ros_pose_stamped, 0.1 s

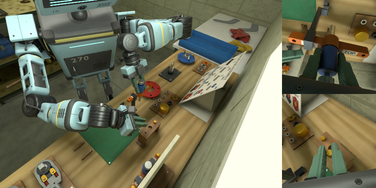R 601 113 151, 10 81 -58, 99 -12 0, 12. L 465 158 215, 43 14 -89, -30 95 0, 30. Base. Camera 871 -70 701, -57 33 -75, 43 90 7
right_pose: {position: {x: 0.6015, y: 0.1133, z: 0.1514}, orientation: {x: -0.664, y: -0.590, z: -0.344, w: 0.305}}
right_gripper: {position: 0.0116}
left_pose: {position: {x: 0.4649, y: 0.1583, z: 0.2154}, orientation: {x: -0.149, y: 0.961, z: 0.036, w: 0.229}}
left_gripper: {position: 0.0299}
base: {forward: 0.0000, left: 0.0000, turn_left: 0.000}

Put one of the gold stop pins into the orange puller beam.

right_pose: {position: {x: 0.5696, y: 0.1014, z: 0.1830}, orientation: {x: -0.625, y: -0.634, z: -0.321, w: 0.324}}
right_gripper: {position: 0.0000}
left_pose: {position: {x: 0.4641, y: 0.1578, z: 0.2180}, orientation: {x: -0.150, y: 0.961, z: 0.035, w: 0.231}}
left_gripper: {position: 0.0001}
